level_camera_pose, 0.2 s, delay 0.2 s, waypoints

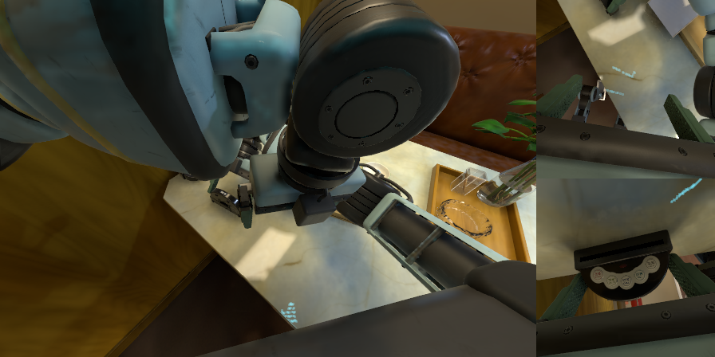R -113 410 290, -38 67 -64, 86 0 -51, 106. L 28 243 143, -10 98 15, 97 7 22, 110. Base. Head -12 49. Camera 452, 0 75 66, 100 0 0
R472603322462567436586500449106 L507561286490598515597507522110 B500500500 E500500

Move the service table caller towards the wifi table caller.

R472602323462567437586500449110 L507561286489598515597507522110 E499500
